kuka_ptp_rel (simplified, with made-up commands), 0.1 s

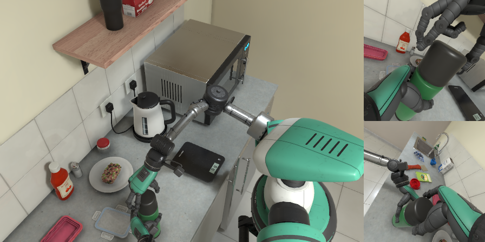R joints 108 28 -89 95 93 -62 19, 493 46 253, -1 0 -100, 64 77 0, 87, tips 15 -5 124, 23 96 127, 7 99 125, -10 40 66, -21 39 59. L joints 30 37 -28 102 93 -51 25, 487 30 138, -28 -86 -42, -95 32 -2, 57, tips 15 -11 124, 21 -81 125, 4 -85 125, -12 -87 121, -27 -86 109. Torso joints 320. Camera 278 640 1280, 10 -69 -72, -99 -14 -1

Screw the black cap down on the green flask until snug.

R: PTP_REL {A1 -2.54, A2 -1.54, A3 2.96, A4 -4.42, A5 5.12, A6 -3.39, A7 -13.59}
R: GRIP(87.0)
L: GRIP(42.4)
